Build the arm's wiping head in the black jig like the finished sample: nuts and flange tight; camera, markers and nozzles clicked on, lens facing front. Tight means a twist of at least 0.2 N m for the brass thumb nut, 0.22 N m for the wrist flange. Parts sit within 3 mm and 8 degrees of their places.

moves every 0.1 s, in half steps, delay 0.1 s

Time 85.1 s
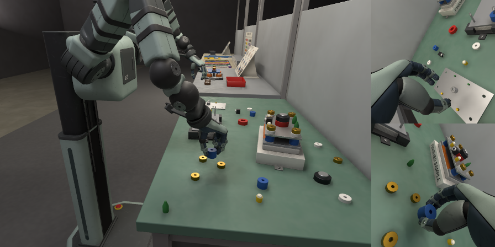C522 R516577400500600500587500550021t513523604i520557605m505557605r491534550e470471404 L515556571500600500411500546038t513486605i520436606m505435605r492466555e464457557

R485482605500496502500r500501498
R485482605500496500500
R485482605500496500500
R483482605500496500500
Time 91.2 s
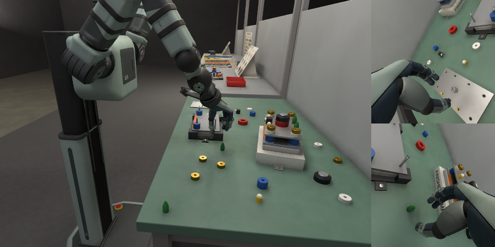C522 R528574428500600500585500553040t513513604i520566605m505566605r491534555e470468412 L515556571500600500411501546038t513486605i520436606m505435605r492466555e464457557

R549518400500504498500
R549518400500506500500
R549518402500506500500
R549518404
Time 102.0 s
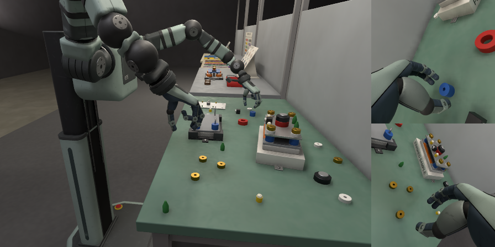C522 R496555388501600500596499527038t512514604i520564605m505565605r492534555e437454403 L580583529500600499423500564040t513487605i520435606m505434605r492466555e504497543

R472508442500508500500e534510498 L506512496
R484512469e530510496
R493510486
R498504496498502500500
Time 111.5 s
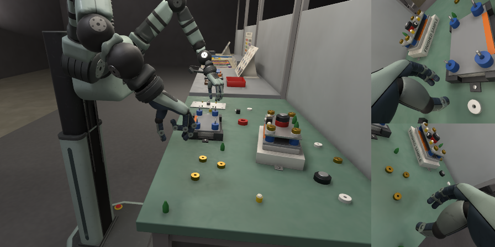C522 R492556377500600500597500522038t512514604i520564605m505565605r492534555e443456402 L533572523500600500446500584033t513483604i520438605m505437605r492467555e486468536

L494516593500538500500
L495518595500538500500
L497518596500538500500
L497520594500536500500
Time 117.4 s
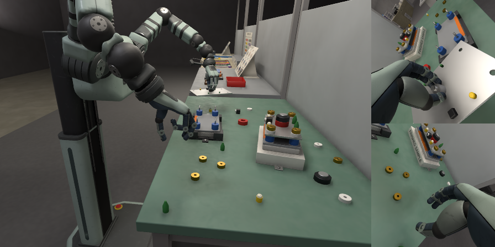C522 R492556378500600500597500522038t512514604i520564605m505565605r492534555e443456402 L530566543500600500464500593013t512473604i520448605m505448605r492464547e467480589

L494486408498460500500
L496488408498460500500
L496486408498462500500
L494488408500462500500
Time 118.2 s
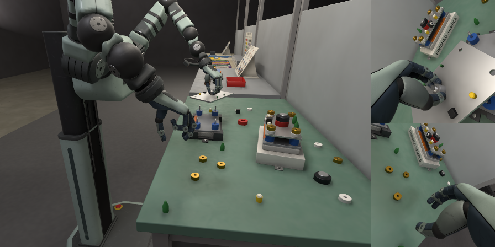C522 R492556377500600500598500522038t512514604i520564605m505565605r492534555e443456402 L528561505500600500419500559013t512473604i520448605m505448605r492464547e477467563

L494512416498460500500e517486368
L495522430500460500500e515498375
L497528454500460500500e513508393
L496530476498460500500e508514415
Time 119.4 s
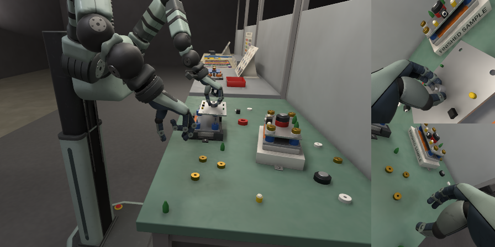C522 R491556377500600500597500522038t512514604i520564605m505565605r492534555e443456402 L527568484501600500401501513013t512473604i520448605m505448605r492464547e482465524

L496500506
L496500506
L498500504
Lt500489496m500507496
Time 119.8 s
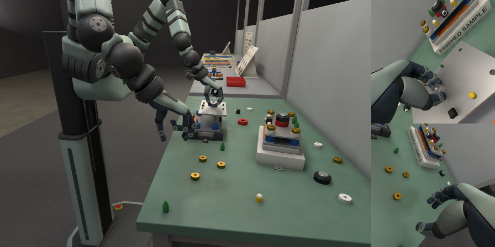C522 R492556377500600500597500522038t512514604i520564605m505565605r492534555e443456402 L527568484501600500401501513013t512473604i520448605m505448605r492464547e482465524

hold
L496500502
L490500503500498500500t501490497i500505499m500506498
L482502503i500504499m500505498
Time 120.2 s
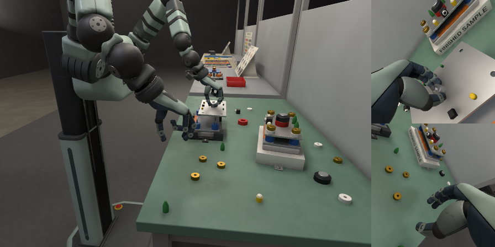C522 R492556377500600500597500522038t512514604i520564605m505565605r492534555e443456402 L527568484501600500401501513013t512474604i520448605m505448604r492464547e482465524

L478504504500498498500t501491497
L478504504500498498500t501491498
L480504503500498498500
L480504503500498498500t501492498m500505498
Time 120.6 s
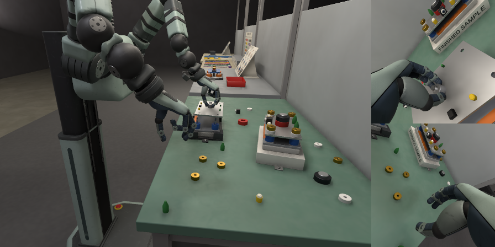C522 R491556377500600500597500522038t512514604i520564605m505565605r492534555e443456402 L524569485501600500401501512013t512474604i520448605m505448605r492464547e481465522

L484506503
L490506503
hold
L498500502
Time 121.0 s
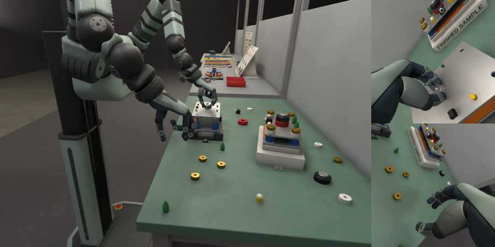C522 R491556377500600500597500522038t512514604i520564605m505565605r492534555e443456402 L521570485502600500401502511013t512474604i520448605m505448605r492464547e480465520

hold
hold
L498500502496496500500
L498500502494494500500
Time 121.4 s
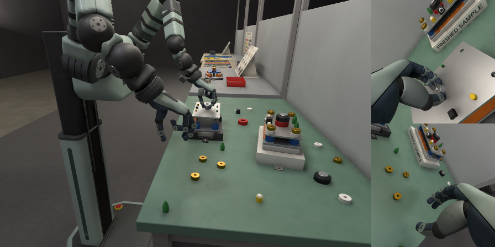C522 R492556377500600500597500522038t512514604i520564605m505565605r492534555e443456402 L521570485502600500401502511013t512474604i520448605m505448605r492464547e480465520

L498504504496494500500
L498508502
L498512502
L498514502
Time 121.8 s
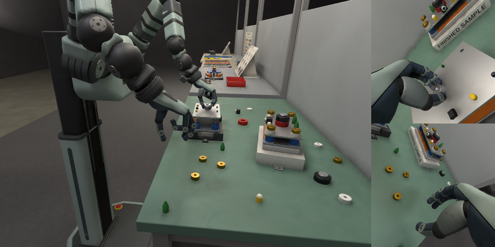C522 R492556377500600500597500522038t512514604i520564605m505565605r492534555e443456402 L521571485502600497400502507013t512474604i520448605m505448605r492464547e481465520

L498510502
hold
hold
hold
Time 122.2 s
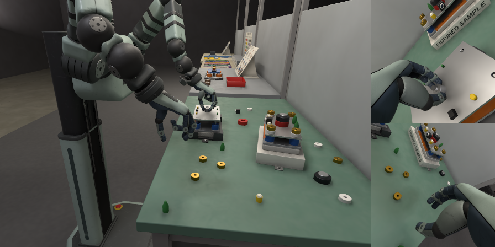C522 R492556377500600500597500522038t512514604i520564605m505565605r492534555e443456402 L521573485502600497400502507013t512474604i520448605m505448605r492464547e482467519

L496502502
L496506502
L496510502
L498512502
L498512502
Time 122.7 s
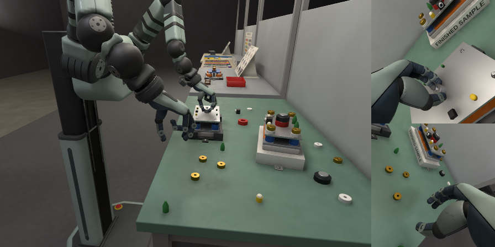C522 R491556377500600500597500522038t512514604i520564605m505565605r492534555e443456402 L521574485502600497400502507013t512474604i520448605m505448605r492464547e483467518

L498514502t501492498i499503499m500504499
L498512502t500497499i499501499m500502499
L498508504t500501500i500499500m500500499
Lm500499500
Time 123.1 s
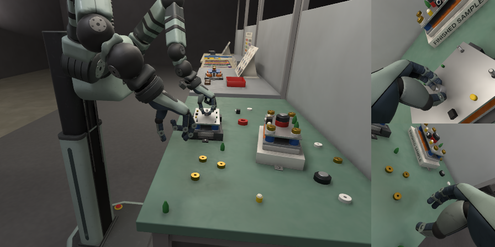C522 R492556377500600500597500522038t512514604i520564605m505565605r492534555e443456402 L521577485502600497400502507014t512474604i520448605m505448605r492464547e484469517

Lt500501500m500499500
L498504502t500501500i500499500m500499500
Lt500502500i500498500m500498500
Lt500506500i500493500m500494500r500501501
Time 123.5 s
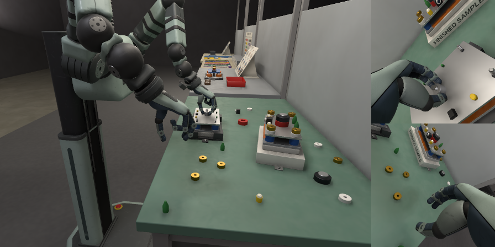C522 R491556377500600500597500522038t512514604i520564605m505565605r492534555e443456402 L521577485502600497400502507017t512476604i520447605m505446605r492464547e484470517

Lt500507500i500492500m500493500r500501504
Lt500505500r500502506
Lm500497501r500501506
L498498502r500501505
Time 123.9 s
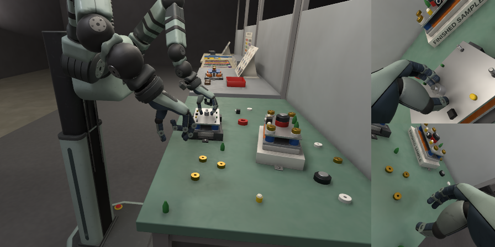C522 R491556377500600500597500522038t512514604i520564605m505565605r492534555e443456402 L521577485502600497400502507031t512482604i520439605m505440605r492466551e484470517

L502476506t500504500i500497500m500496500
L511448509500502500500i500496500
L540452525500504500500r500500501
L573478541500506500500
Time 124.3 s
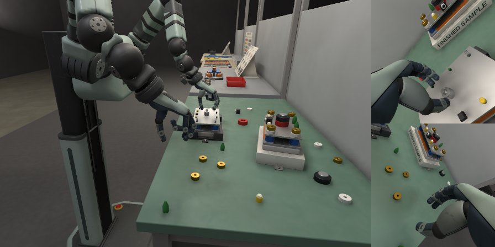C522 R491556377500600500597500522038t512514604i520564605m505565605r492534555e443456402 L523571486502600497400502508037t512485604i520436605m505436605r492466555e482466520

L596504553500506500500
L602516555500506500500
L596520557500506500500
L590522560
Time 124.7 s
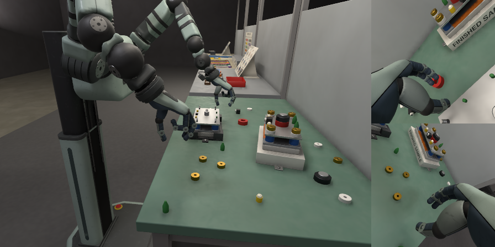C522 R492556377500600500597500522038t512514604i520564605m505565605r492534555e443456402 L543571496501600498401501512039t512486604i520435605m505435605r492466555e488469534

L585522566502506498500
L581522572502506498500
L578524581500506500500
L572524585500506500500
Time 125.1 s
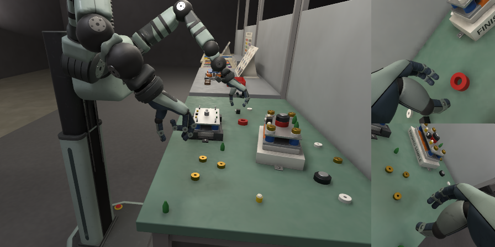C522 R491556377501600500597499522038t512514604i520564605m505565605r492534555e443456402 L561576509501600498401501517039t512486604i520435605m505435605r492466555e494477543

L564524590500506500500
L557522592500506500500
L551524597502506498500
L547524599502506498500
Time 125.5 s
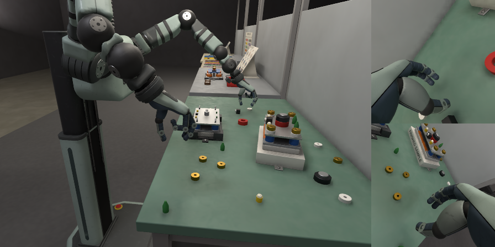C522 R492556377500600500597500522038t512514604i520564605m505565605r492534555e443456402 L574580528500600499402500521039t512486604i520435605m505435605r492466555e498486552

L543526595500506500500
L540528589500506500500
L529530568502506500500
L517530541
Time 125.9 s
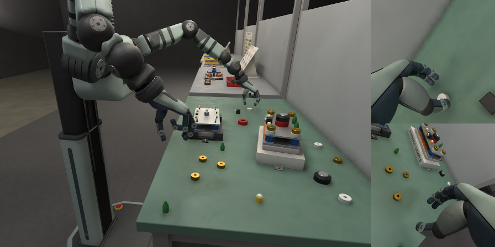C522 R492556377500600500597500522038t512514604i520564605m505565605r492534555e443456402 L584586547500600499403500526039t512486604i520435605m505435605r492466555e501497559

L507518518500504500500
hold
L498500500
L496502498
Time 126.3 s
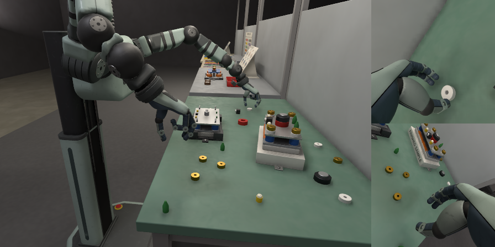C522 R492556377500600500597500522038t512514604i520564605m505565605r492534555e443456402 L586589551500600500404500528039t512486604i520435605m505435605r492466555e502503561

hold
L496506498
L494512498
L492518499
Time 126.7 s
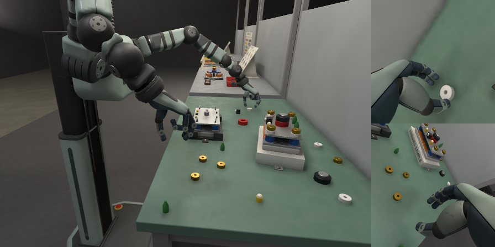C522 R492556377500600500597500522038t512514604i520564605m505565605r492534555e443456402 L586590550500600500404500528039t512486604i520435605m505435605r492466555e502503561

L494518500t500498500i499501500
L496516500t500495500i499505500m500504500
L498512500t500495500i500508500m500507500
Lt500495500i500510500m500510500
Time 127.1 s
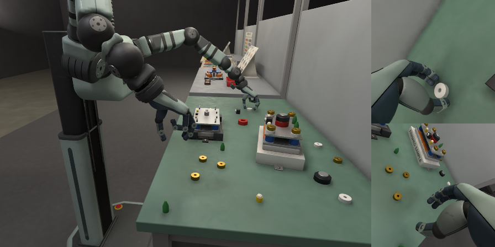C522 R492556377500600500597500522038t512514604i520564605m505565605r492534555e443456402 L585593550500600500404500528034t512484604i520437605m505437605r492466555e503505561

Lt500496500i500505500m500504500
Lt500496500i500504500m500504500
L496502500
Lm500501500
Lt501494499i499504499m500502499r500500498
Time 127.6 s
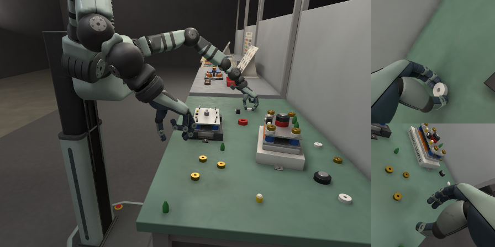C522 R491556377500600500597500522038t512514604i520564605m505565605r492534555e443456402 L585594550500600500404500528023t512480605i520444606m505444605r492466555e503506561

Lt501490497i499506498m500504498
Lr500500497
Lt501489497i499507498m500506498
L498500498m500505499r500500498
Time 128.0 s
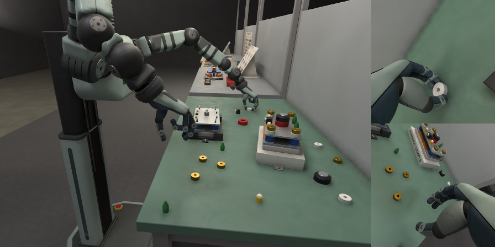C522 R492556377500600500597500522038t512514604i520564605m505565605r492534555e443456402 L585594550500600500404500528021t512478604i520445605m505445604r492466553e503506561

Lr500500498
Lr500500498
hold
Lr500500498
L494490496
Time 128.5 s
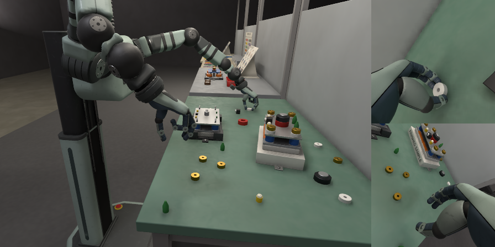C522 R492556377500600500597500522038t512514604i520564605m505565605r492534555e443456402 L585594550500600500404500528020t512478604i520445605m505446605r492466550e503506561

L485466485e488466505
L470448468500504498500r500499498
L450448445500506498500
L437460430500506500500
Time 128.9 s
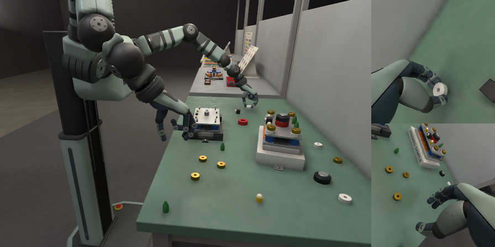C522 R492556377500600500597500522038t512514604i520564605m505565605r492534555e443456402 L582588547500600499404501529020t512478604i520445605m505446605r492466549e500499562

L432468421500508502500
L430472421500508502500r500499499
L430474421500508500500
L428476421500506500500
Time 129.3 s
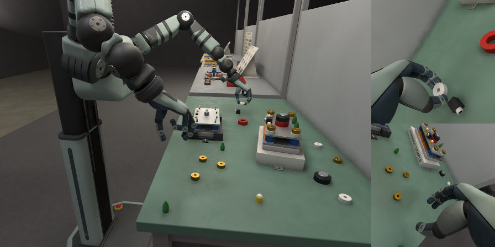C522 R491556377500600500597500522038t512514604i520564605m505565605r492534555e443456402 L568580532500600500406500534020t512478604i520445605m505446605r492465547e495486559

L428476421500508500500
L428476421500508502500
L428478421500508502500
L430478421498506500500
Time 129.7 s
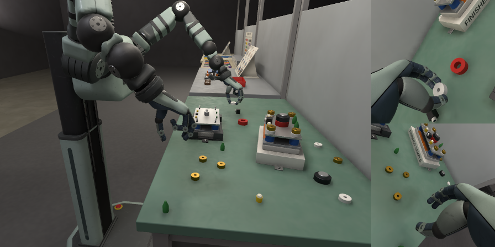C522 R491556377500600500597500522038t512514604i520564605m505565605r492534555e443456402 L554575515500600500408500539020t512478604i520445605m505446605r492464547e491476553

L430478421498506500500e481468463
L430476421500508500500e479470459
L428476421500508500500e477468452
L428478423500508502500
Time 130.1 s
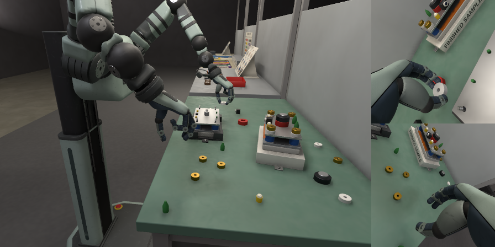C522 R492556377500600500597500522038t512514604i520564605m505565605r492534555e443456402 L539570499500600500410501543020t512478604i520445605m505446605r492464547e486469545

L428480423500508502500
L428482421500508500500
L428484421500508500500
L429494425500506500500
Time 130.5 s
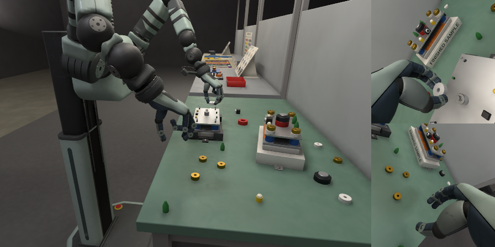C522 R491556377500600500597500522038t512514604i520564605m505565605r492534555e443456402 L524565482500600500412500548020t512478604i520445605m505446605r492464547e480463533

L435508430498506500500
L448522446498508500500
L468530468500508502500
L485530489500506502500
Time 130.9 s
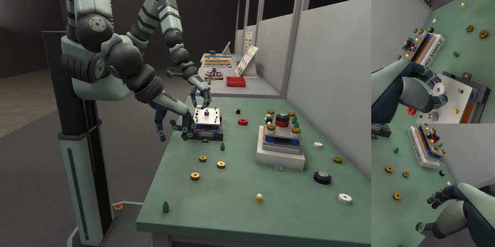C522 R491556377501600500597500522038t512514604i520564605m505565605r492534555e443456402 L511566468500600500415501552020t512478604i520445605m505446605r492464547e475461519

L496518498
hold
hold
hold
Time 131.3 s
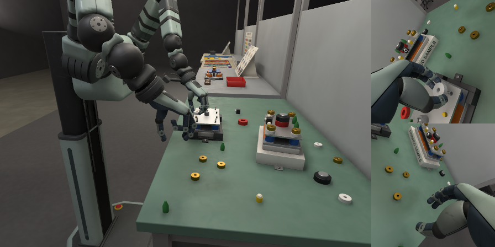C522 R492556377500600500597500522038t512514604i520564605m505565605r492534555e443456402 L510570466499600500416500554020t512478604i520445605m505446605r492464547e477464516

L498510500500500498500
L500518502
L500518502
L500514502
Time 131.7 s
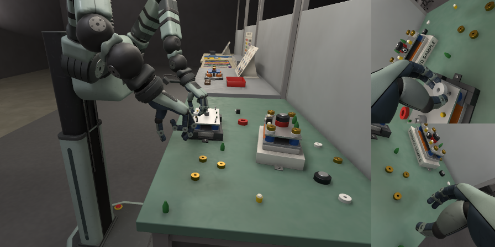C522 R491556377500600500597500522038t512514604i520564605m505565605r492534555e443456402 L510572466500600500416500555020t512478604i520445605m505446605r492464547e478465515

L500516502
L498518502
L498514502
L498506502
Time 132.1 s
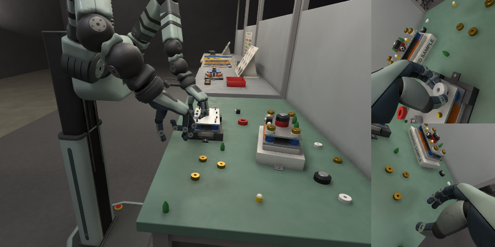C522 R491556377500600500597500522038t512514604i520564605m505565605r492534555e443456402 L510575466500600500416500554020t512478604i520445605m505446605r492464547e480467513

hold
hold
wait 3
L498500504
hold
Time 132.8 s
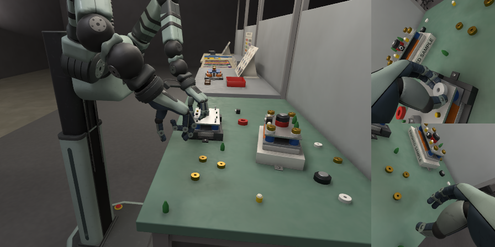C522 R491556377500600500597500522038t512514604i520564605m505565605r492534555e443456402 L510575466500600500416500554020t512478604i520445605m505446605r492464547e480467513

hold
hold
L498510502
L498518502t500492499i499505499m500504499
L498516502t500497500i500502500m500501500
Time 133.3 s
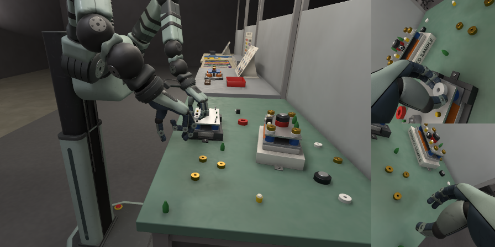C522 R491556377500600500597500522038t512514604i520564605m505565605r492534555e443456402 L510576466500600500416500554020t512478604i520445605m505446605r492464547e480467513

L498508502t500501500i500499500m500499500
L498504502
Li500499500m500499500
Lt500501500i500499500m500499500
